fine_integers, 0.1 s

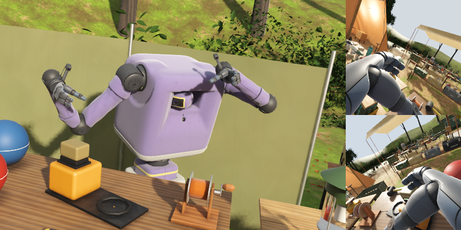R 269 -562 274, 74 58 -35, 63 -77 6, 83, tips 17 -11 104, 26 92 107, 7 92 107. L 459 -42 383, 34 -89 -30, -94 -30 -19, 83, tips 17 11 104, 26 -92 107, 7 -92 107. Camera 1522 -1033 617, -78 57 -27, 56 82 12
26883,-56177,27380,-21802,-8358,-15513,8260,1668,-1083,10422,2632,9175,10657,718,9175,10657,45920,-4237,38348,16487,-13973,13884,8260,1674,1078,10424,2632,-9175,10657,718,-9175,10657

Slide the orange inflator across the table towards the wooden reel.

28910,-58126,26005,-22028,-10456,-14681,8260,1666,-1081,10422,2632,9174,10657,718,9174,10657,45959,-4246,38386,16475,-13971,13901,8260,1674,1077,10424,2632,-9175,10657,718,-9175,10657
